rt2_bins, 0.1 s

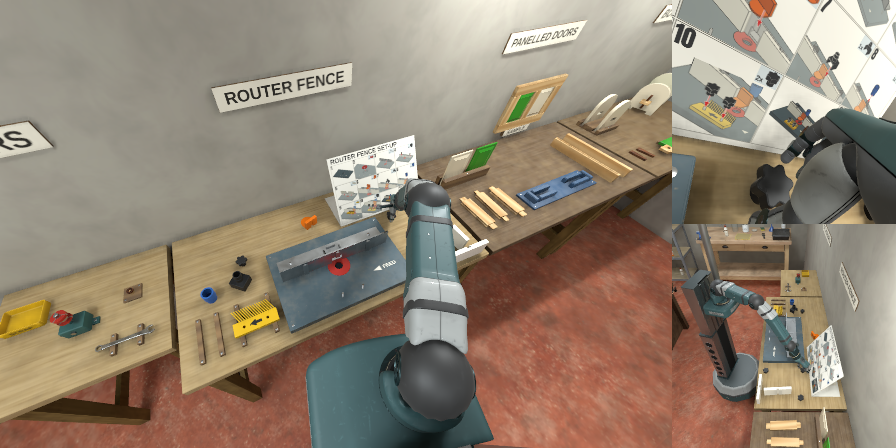R 735 -220 33, 0 0 -100, 94 -34 0, 38, tips 15 10 124, 15 83 125, 6 44 74. Base. Camera 15 160 925, 62 -11 -78, -17 -99 0

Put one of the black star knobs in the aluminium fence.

0 128 128 128 128 128 128 161 128 132 128 128 124 128 128 128 128 128 128 128
